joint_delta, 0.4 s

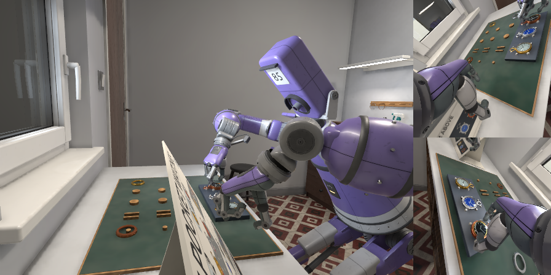R joints 144 57 -100 134 -103 56 -142, 457 -83 817, 0 0 -100, 71 71 0, 22, tips 17 21 107, 17 71 108, 6 45 63, -10 43 56. L joints 149 81 -97 115 101 -63 -5, 500 280 861, 0 1 -100, -77 64 0, 34, tips 15 -13 110, 15 -80 111, 6 -43 74, -10 -41 66. Torso joints 212. Base. Camera 675 716 1114, -21 -96 -15, -98 21 3

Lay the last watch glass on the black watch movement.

R494499498498493497500485t500504498i501494497m500499501r500499501 Lt500500500i500500500m500500500r500500500 B500500500
